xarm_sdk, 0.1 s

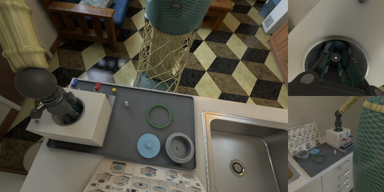R 792 -304 157, 0 0 -100, -76 -65 0, 25. Base. Camera 919 -3 708, -46 -6 -88, -24 97 6
arm.set_servo_cartesian([791.6, -304.4, 157.4, -179.8, 0.1, -49.8])
arm.set_gripper_position(193)
base.move(0.0, 0.0, 0.0)

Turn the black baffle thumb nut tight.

arm.set_servo_cartesian([791.6, -303.9, 157.0, -180.1, 0.0, -72.3])
arm.set_gripper_position(160)
